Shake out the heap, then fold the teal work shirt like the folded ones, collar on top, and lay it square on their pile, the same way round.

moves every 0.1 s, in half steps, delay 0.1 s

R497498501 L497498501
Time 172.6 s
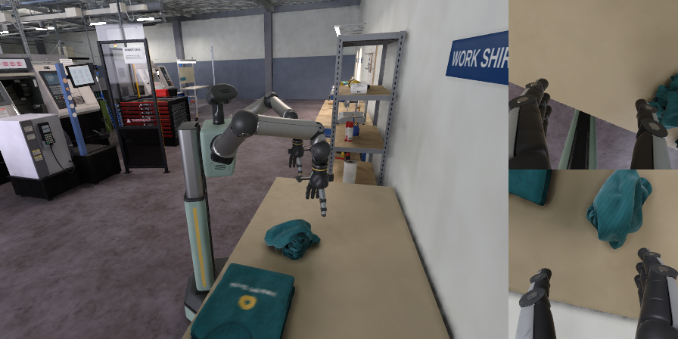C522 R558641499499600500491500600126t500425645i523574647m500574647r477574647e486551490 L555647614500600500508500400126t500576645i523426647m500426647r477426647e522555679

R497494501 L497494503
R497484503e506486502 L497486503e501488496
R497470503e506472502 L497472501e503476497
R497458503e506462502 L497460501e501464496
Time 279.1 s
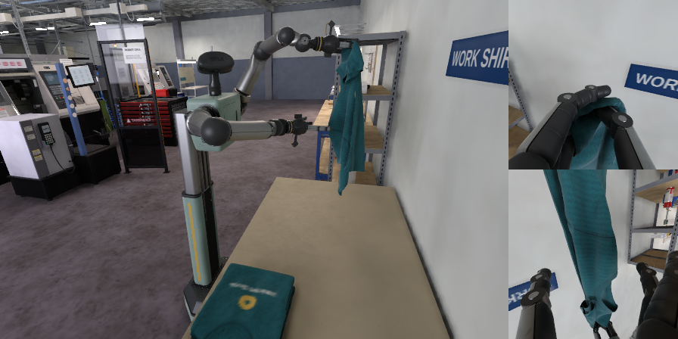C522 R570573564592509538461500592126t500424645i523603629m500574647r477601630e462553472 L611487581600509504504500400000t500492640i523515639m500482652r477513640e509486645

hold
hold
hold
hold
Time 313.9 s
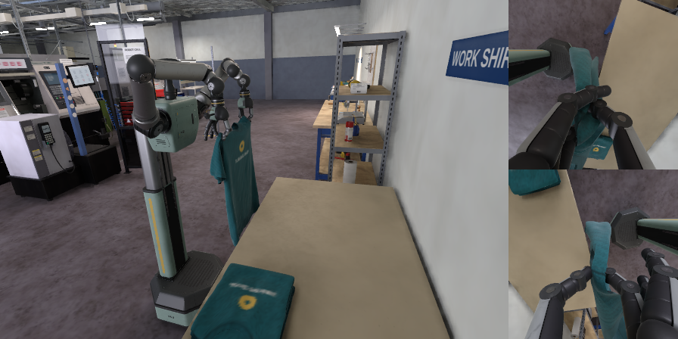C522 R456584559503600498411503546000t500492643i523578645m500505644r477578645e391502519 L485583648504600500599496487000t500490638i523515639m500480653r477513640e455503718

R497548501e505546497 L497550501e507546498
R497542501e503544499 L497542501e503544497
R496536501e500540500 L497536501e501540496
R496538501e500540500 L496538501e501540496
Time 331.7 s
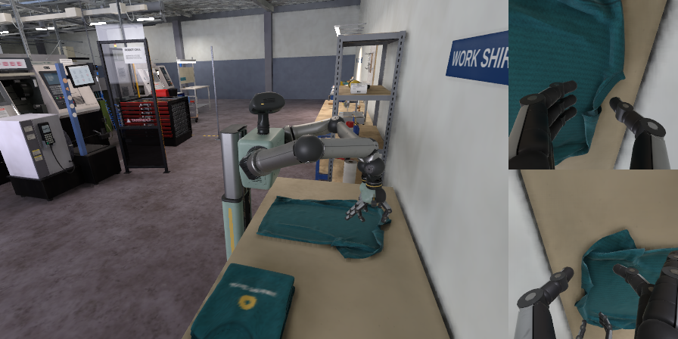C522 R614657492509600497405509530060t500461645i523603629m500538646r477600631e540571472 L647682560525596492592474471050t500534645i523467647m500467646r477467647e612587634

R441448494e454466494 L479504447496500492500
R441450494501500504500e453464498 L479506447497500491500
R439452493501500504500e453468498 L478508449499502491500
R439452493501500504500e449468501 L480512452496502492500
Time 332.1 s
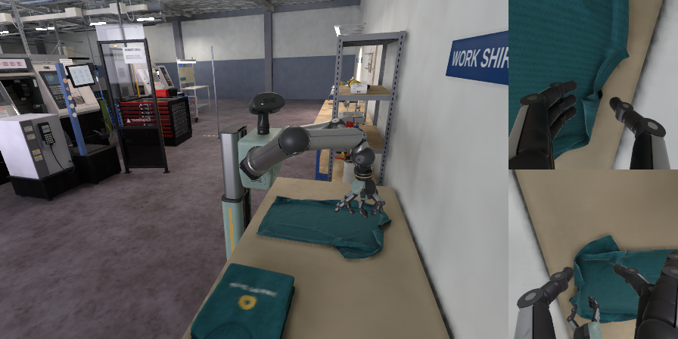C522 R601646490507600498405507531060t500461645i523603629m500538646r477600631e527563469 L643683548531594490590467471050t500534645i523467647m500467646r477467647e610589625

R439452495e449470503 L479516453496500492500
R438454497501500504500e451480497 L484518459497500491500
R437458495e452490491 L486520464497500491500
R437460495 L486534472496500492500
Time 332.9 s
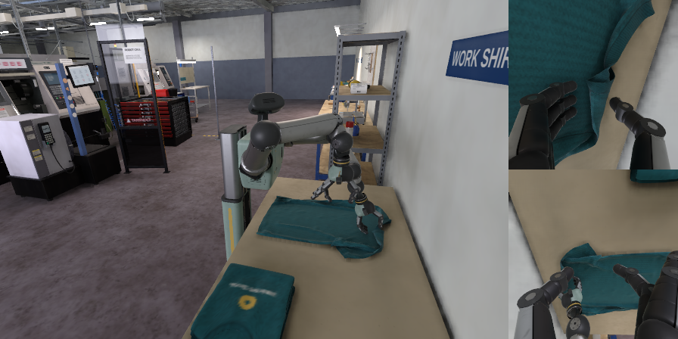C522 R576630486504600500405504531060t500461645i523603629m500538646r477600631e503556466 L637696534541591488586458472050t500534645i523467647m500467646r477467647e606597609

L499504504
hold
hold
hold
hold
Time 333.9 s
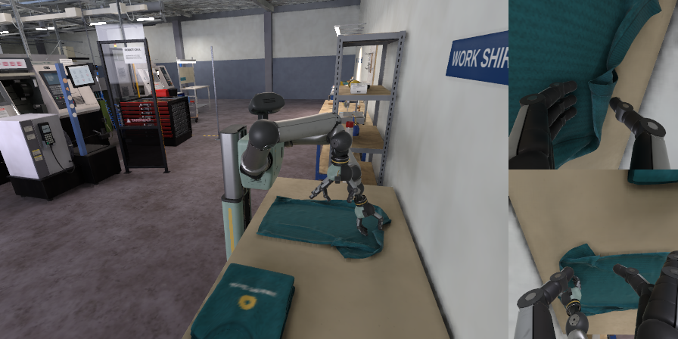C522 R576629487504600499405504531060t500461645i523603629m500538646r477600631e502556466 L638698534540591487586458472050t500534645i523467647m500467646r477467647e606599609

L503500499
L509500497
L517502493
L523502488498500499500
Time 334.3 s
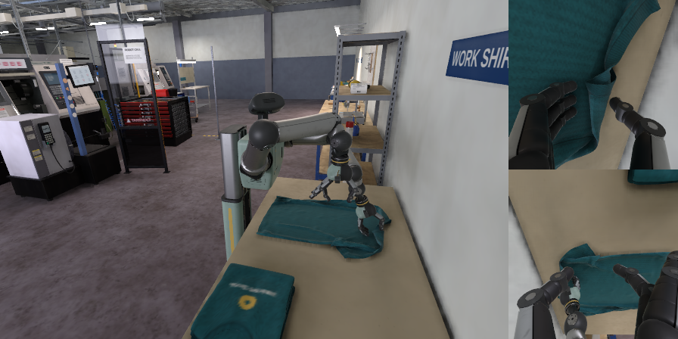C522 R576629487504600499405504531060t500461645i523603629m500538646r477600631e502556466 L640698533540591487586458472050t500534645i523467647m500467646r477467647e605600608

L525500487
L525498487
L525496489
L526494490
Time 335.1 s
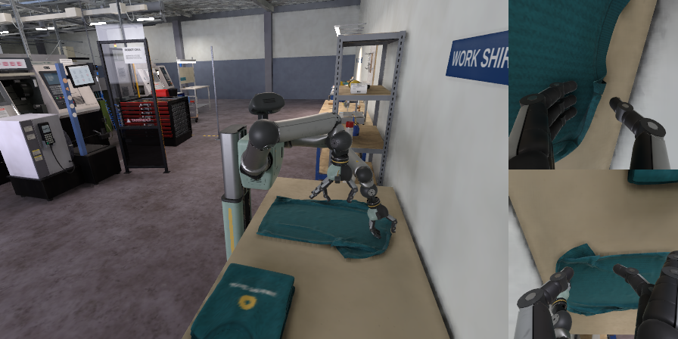C522 R576629486504600499405504531060t500461645i523603629m500538646r477600631e502556466 L652697527541591487586457472050t500534645i523467647m500467646r477467647e602603601

L528496492
L527496494
L527496494
L527496494
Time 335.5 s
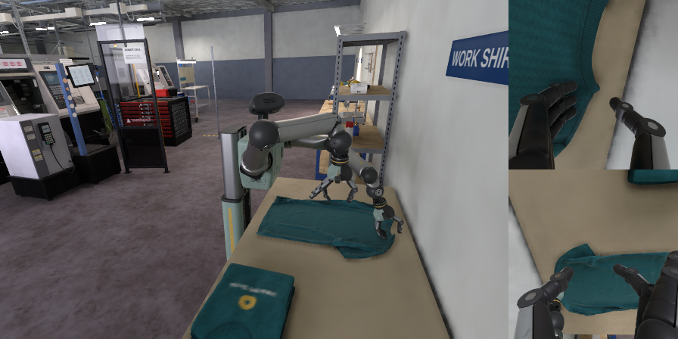C522 R576629486504600499405504531060t500461645i523603629m500538646r477600631e502556466 L658697525540591487586457472050t500534645i523467647m500467646r477467647e600605598

L525494493
L522488497
L515478500
L505472506
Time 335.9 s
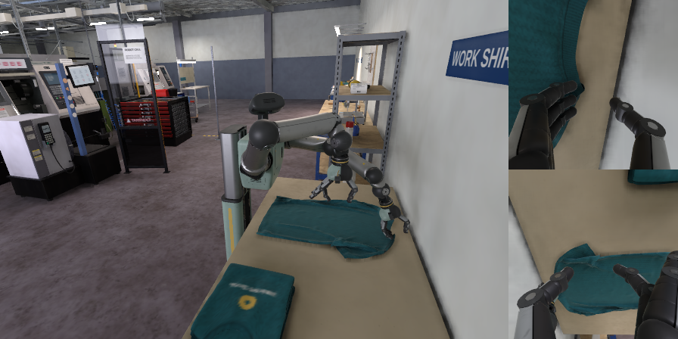C522 R576629486504600499405504531060t500461645i523603629m500538646r477600631e502556466 L663695523540591487586458472050t500534645i523467647m500467646r477467647e597608594

L500468506
L499468508
L499472508
L498482506
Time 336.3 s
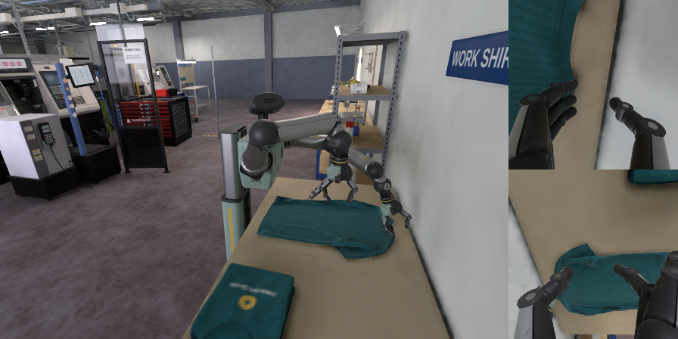C522 R576629487504600499405504531060t500461645i523603629m500538646r477600631e502556466 L664689524541590487586457472050t500534645i523467647m500467646r477467647e598604595

L499490504
hold
hold
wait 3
L496498505
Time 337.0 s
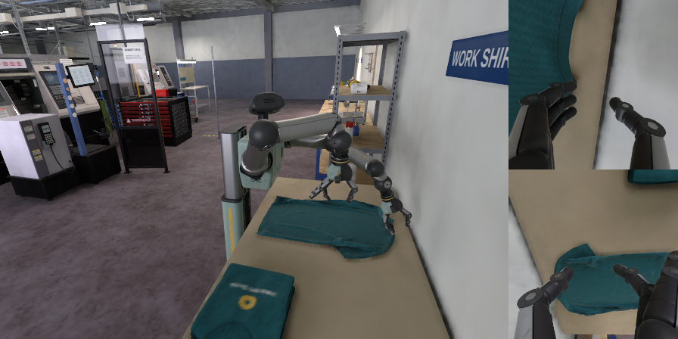C522 R576629487504600499405504531060t500461645i523603629m500538646r477600631e502556466 L664687524541590487586457472050t500534645i523467647m500467646r477467647e598603595

hold
hold
hold
L494484519499500502500t500504500i500496500m500497500r500496500
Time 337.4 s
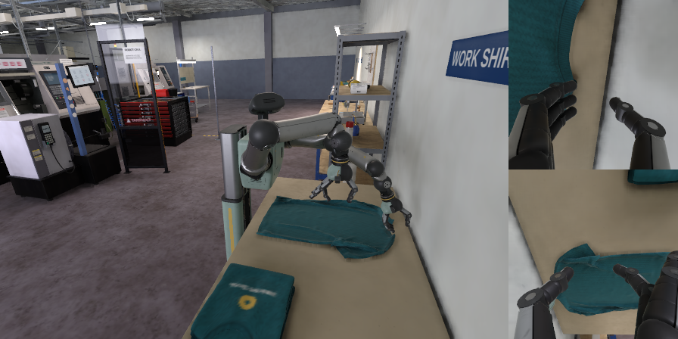C522 R576629487504600499405504531060t500461645i523603629m500538646r477600631e502556466 L664687524541590487586457472050t500534645i523467647m500467646r477467647e598602596

L490466537501500504500t500505500i500495500m500495500r500495500
L488448557502500507500
L482438570501500509500e529442566
L480434577503500509500e524438571
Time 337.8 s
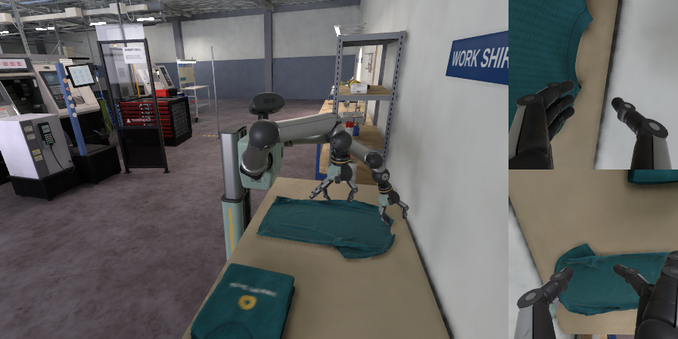C522 R576629487504600500405504531060t500461645i523603629m500538646r477600631e502556466 L662679533537592488588461472058t500538645i523463647m500463646r477463647e603595604

L480436577503500509500
L477440579503500509500
L478444583503500509500
L477448587503500509500
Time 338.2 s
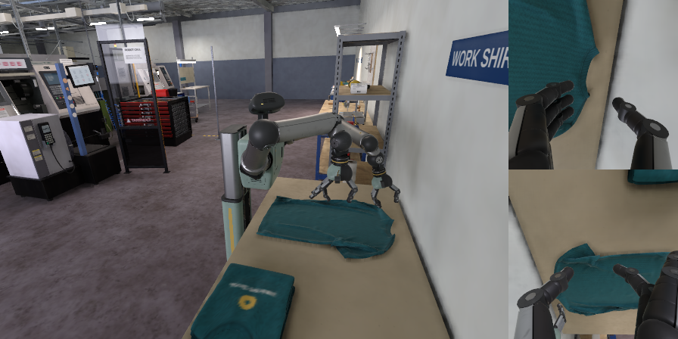C522 R576629486504600500405504531060t500461645i523603629m500538646r477600631e502556466 L657664552531594489590467471059t500539645i523463647m500462646r477462647e608580627

L476452589503500509500e496450572
L476456589503500509500e488448570
L473456590503500509500
L473458590503500509500e485464573
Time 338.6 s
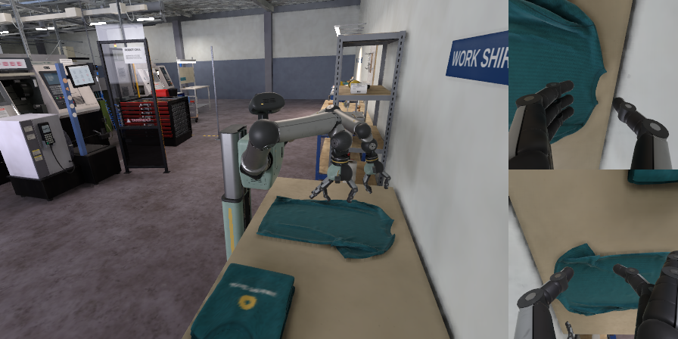C522 R576629486504600500405504531060t500461645i523603629m500538646r477600631e502556466 L651654571525596491592473470059t500539645i523463647m500462646r477462647e607570645

L475460591503500509500e478460569
L473460592504500508500e478468571
L473462592504500508500e473470571
L473464592503500509500e468468568
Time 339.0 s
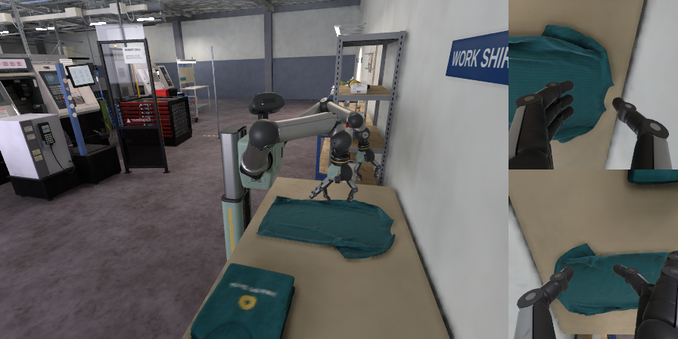C522 R576629487504600500405504531060t500461645i523603629m500538646r477600631e502556466 L646647588520598493593478470059t500539645i523463647m500462646r477462647e603564658

L473466592503500509500e468476568
L470470593504498508500e467486569
L470472593504500508500e459480564
L472474594504500508500e457484562
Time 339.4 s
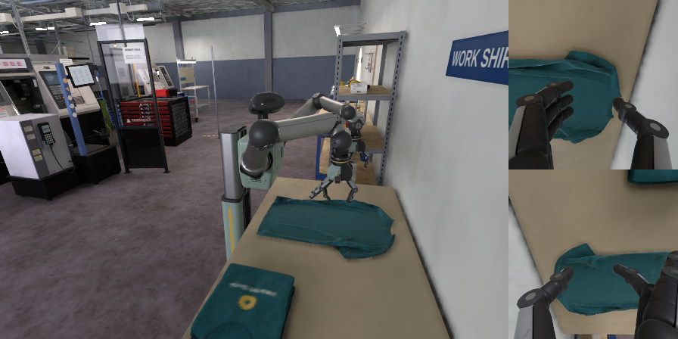C522 R576629487504600499405504531060t500461645i523603629m500538646r477600631e502556466 L639640610514599495594485470059t500539645i523463647m500462646r477462647e592557678

L470476595504500508500e460496565
L470480593503500509500e465506564
L472484590e467510559
L476490574503500505500
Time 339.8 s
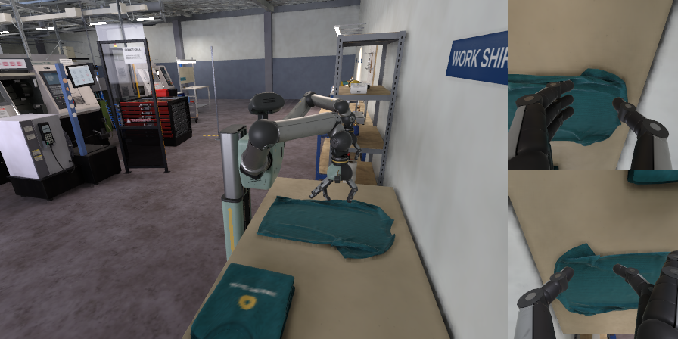C522 R576629487504600499405504531060t500461645i523603629m500538646r477600631e502556466 L632635631509600496595491469059t500539645i523463647m500462646r477462647e583558693

L481492555503500505500
L489496528
hold
L498498499
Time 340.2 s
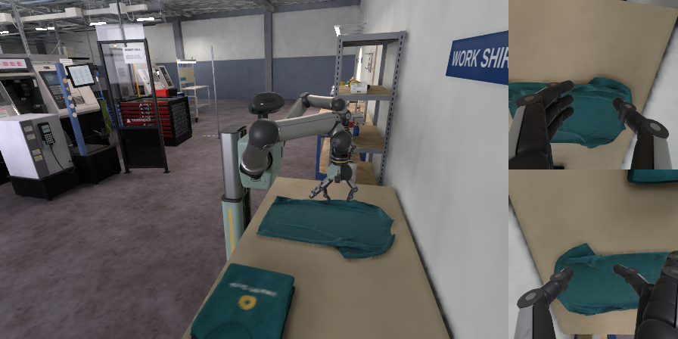C522 R576629487504600499405504531060t500461645i523603629m500538646r477600631e502556466 L629635638506600497595493469059t500539645i523463647m500462646r477462647e580560698

hold
hold
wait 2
L499500497
hold
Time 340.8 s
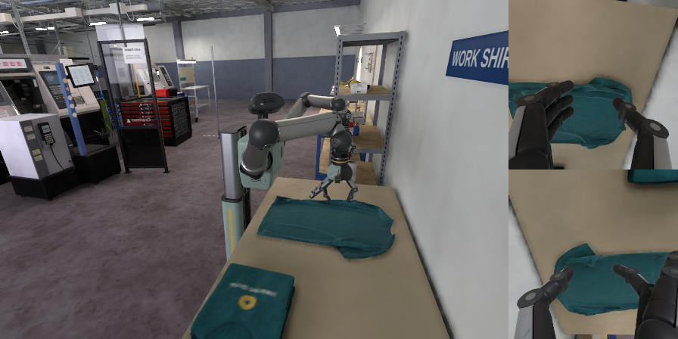C522 R576629487504600499405504531060t500461645i523603629m500538646r477600631e502556466 L629634638506600497595493469059t500539645i523463647m500462646r477462647e580560698

L498498499
hold
hold
Lt500503501i500496500m500498501r500496501
Lt500511503i500485501m500489503r500485501
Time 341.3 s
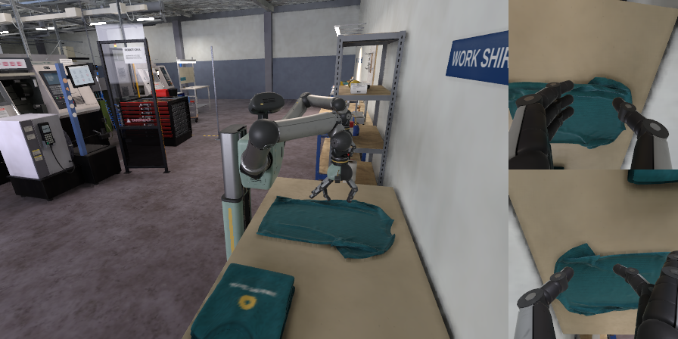C522 R576629487504600499405504531060t500461645i523603629m500538646r477600631e502556466 L630634638506600497595493469059t500539645i523462647m500462646r477462647e580560698

Lt500522503i500456495m500477502r500456495
Lt500531500i500451491m500470500r500449488
Lt500528498i500454483m500474498r500458487
Lt500518497i500474487r500477488
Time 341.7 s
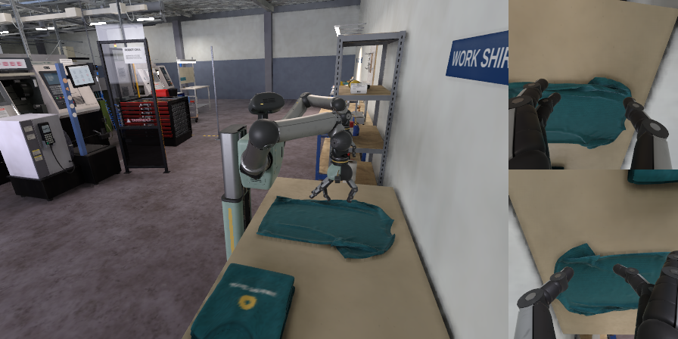C522 R576629487504600499405504531060t500461645i523603629m500538646r477600631e502556466 L630634638506600497595493469108t500562648i523419643m500436649r477418642e580560698

Lt500510497i500485490r500488492
Lt500504498i500493494r500491493
Lt500502499
R499504502t500503500m500497500r500502498 L498504499t500497500i500499499m500504500
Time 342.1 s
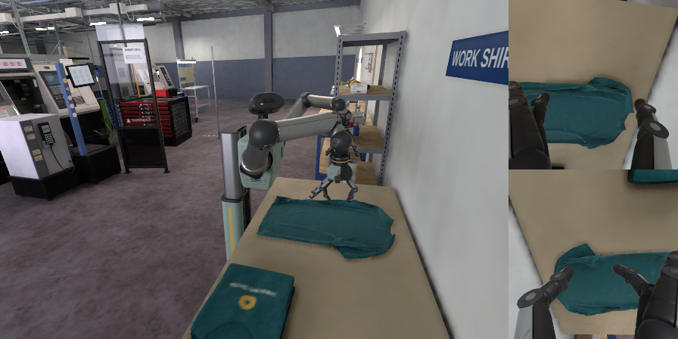C522 R576629487504600499405504531060t500461645i523603629m500538646r477600631e502556466 L630634638506600497595493469126t500575645i523400632m500426647r477398630e580560698

R503512503500498500500t500505500m500493500 L499512497t500493500m500507500
R507524504499494502500m500490500 L502522492t500490500m500510500
R512536508499492502500t500505500m500495500r500503497 L506532489501502503500t500489499m500510499
R514542509500492500500t500505500m500495500 L506538487501504503500t500491499m500510499
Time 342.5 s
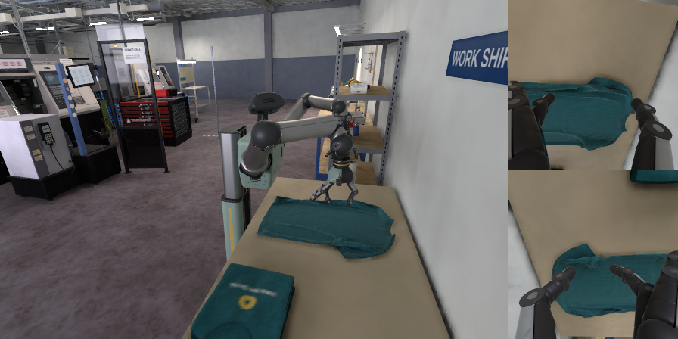C522 R577633488503600499404503528049t500464645i523603629m500531646r477599632e504556466 L630638636506600498595494469115t500567645i523400631m500435647r477397629e582561697

R515544507500492500500 L504540487t500492500m500510500
R512544508500492500500t500501500m500499500 L502540488500504500500t500494500m500510500
R512544510500492500500t500505499i500499501m500492498r500503498 L502540488t500494500m500511500
R512542508500492500500t500501500i500499500m500499500r500504497e525508502 L504540489499502502500t500494500m500511500
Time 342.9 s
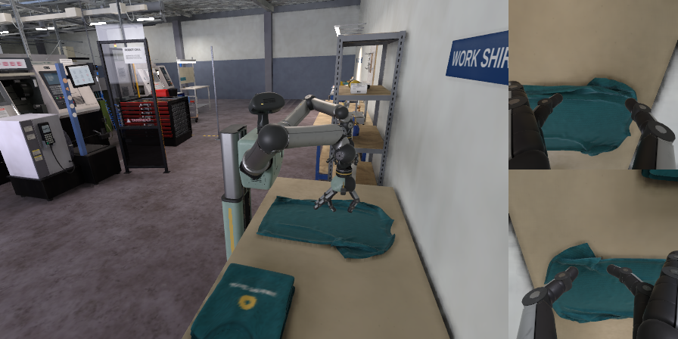C522 R581645490502600499402502521042t500468645i523603629m500528646r477599632e510560465 L632649633505600498594495466091t500558645i523399631m500449647r477397629e587564694

R514544509500492500500t500502500m500497500 L506540487499502502500t500493500m500511500e519506479
R514544509500492500500i500501499m500503501 L506538487502504501500t500492500m500511500
R514542509500492500500i500504496 L504538487502504501500t500491500m500512500
R513542506500492500500i500504496r500502498 L502540486t500491500m500512500
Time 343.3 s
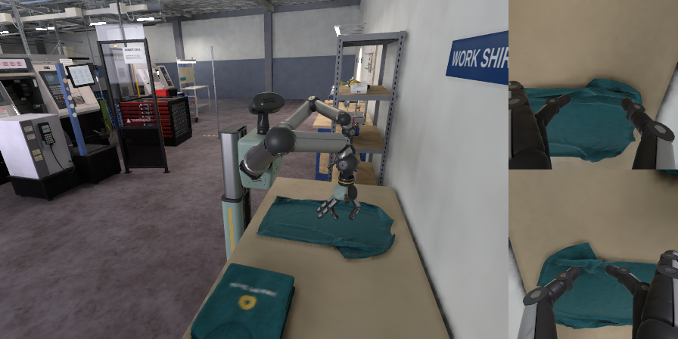C522 R584654491501600499401501516039t500470644i523599632m500526646r477601631e515562465 L633657630503600499593497464073t500551645i523399631m500460647r477397629e590565691

R514542509500492500500 L504540487500502500500t500491500m500510500
R514544509500492500500i500504497e532530493 L504540489500504500500t500491500m500505500
R514544509500492500500e532534493 L504538487499504502500t500491500m500504500
R512544508500492500500 L504538487t500491500e526530485
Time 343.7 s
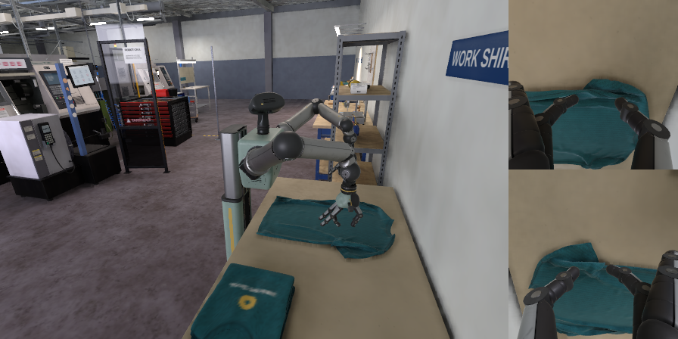C522 R587664493501600500400501509040t500470644i523601631m500528646r477601631e521566465 L634666628502600499592498462054t500542645i523399631m500470647r477397629e595569688

R512542508500492500500i500501499e532524500 L504540487500504500500t500490500e527536488
R514542509500492500500e531536495 L504540489500504500500t500496499m500507498r500501501
R514544509500492500500e530538497 L504540487t500488497i500501501m500519494r500503503
R514544509500492500500 L504540487500502500500t500498500i500498498m500499500r500501500e523534482
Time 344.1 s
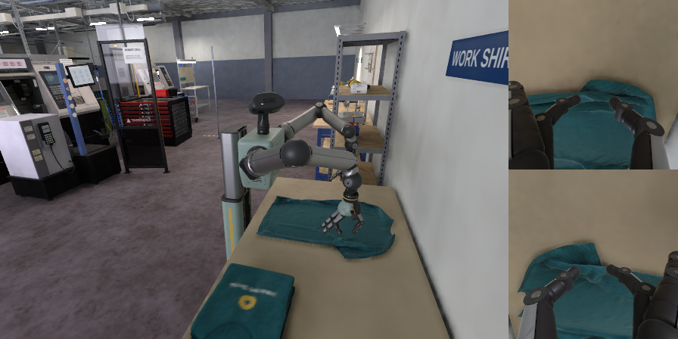C522 R591674495500600500400500503040t500470644i523603629m500528646r477601631e528572464 L636675624502600500592498460041t500533645i523399631m500475646r477397629e600575685

R512544508500492500500 L504540489501504503500t500497500r500499499e524538484
R512544508500490500500e529536501 L506538489r500498498
R514544509500490500500e528542498 L504540487500502500500i500497497
R510538507500494500500 L504534487500504500500
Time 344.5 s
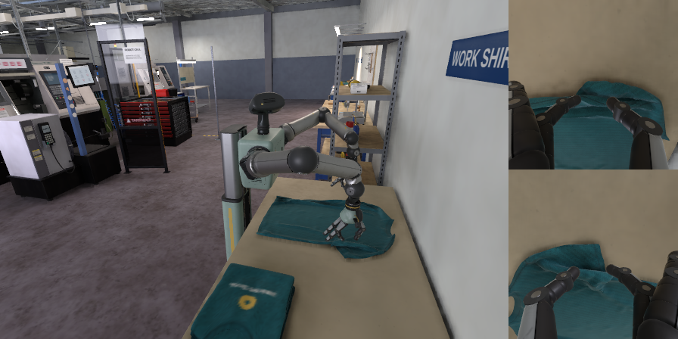C522 R594684497499600500400499496040t500470644i523603629m500528646r477601631e534579464 L637684622500600500591500458039t500530644i523400631m500473646r477397629e604581681

R509526505499496497500 L503524490
R505516506501496498500 L499516496
R499506502500498500500
hold
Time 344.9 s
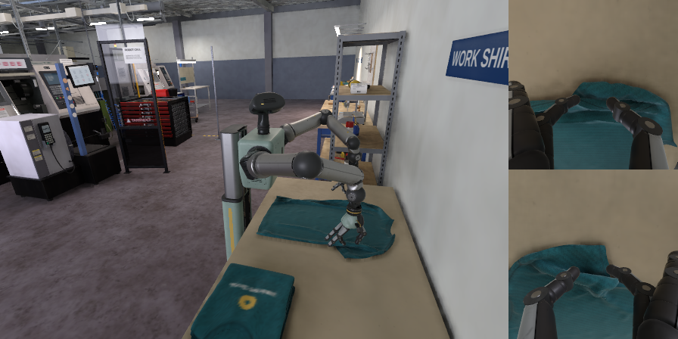C522 R596689498500600500400500493040t500470644i523603629m500528646r477601631e538583465 L638689620500600500590500457039t500529644i523400631m500472646r477397629e606584678

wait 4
R498498499
hold
hold
hold
R500506500 L498506499
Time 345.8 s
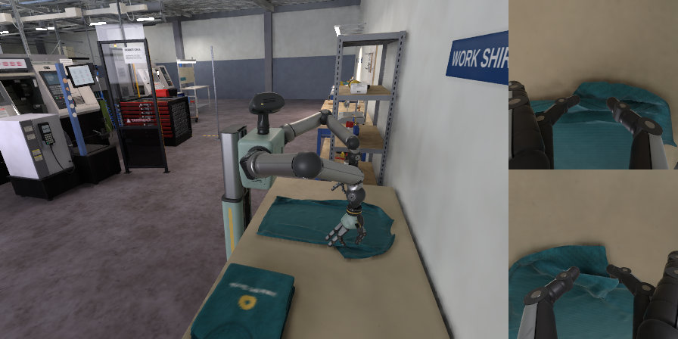C522 R596689497500600500400500493040t500470644i523603629m500528646r477601631e538584465 L638689620500600500590500457039t500529644i523400631m500472646r477397629e606584678

R499516502 L498516499
R499528502 L498528499e509528497
R499534502e511530497 L501534498e509536497
R497536501e510540495 L501536498e509532492
